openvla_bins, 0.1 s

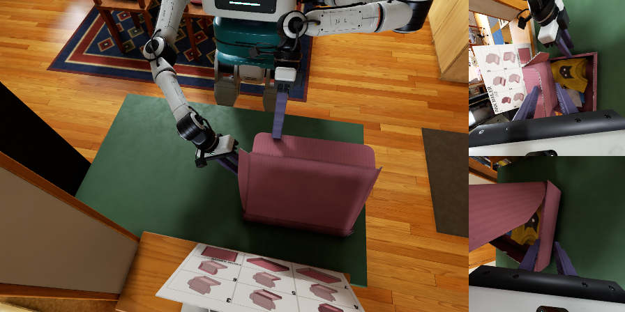R 28 48 921, 58 50 64, -79 16 60, 37. L 116 -69 735, -7 93 37, 16 -35 92, 45. Base. Camera 903, -5 -49 -87

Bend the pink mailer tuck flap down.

128 128 128 128 128 128 73 128 127 130 128 128 128 89 128 128 128
